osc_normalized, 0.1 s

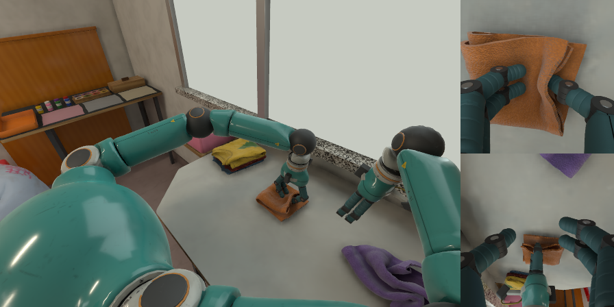R 581 -263 134, 7 33 -94, -99 -9 -10, 49, tips 0 -33 145, 12 32 146, -12 33 146. L 581 -75 32, 5 14 -99, 1 -99 -14, 23, tips 0 20 144, 12 -20 145, -12 -21 146. Base. Camera 105 -405 598, 50 66 -56, 77 -64 -8

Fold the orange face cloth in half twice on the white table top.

[0.000, 0.000, 0.000, 0.000, 0.000, 0.000, 0.22, 0.000, 0.000, 0.000, 0.000, 0.000, 0.000, 0.000, 0.000, 0.000, 0.002, 0.009, 0.007, -0.019, -0.006, 0.000, 0.75, 0.000, -0.007, 0.000, 0.000, 0.007, 0.000, 0.000, 0.000, 0.000, 0.000, 0.000, 0.000]
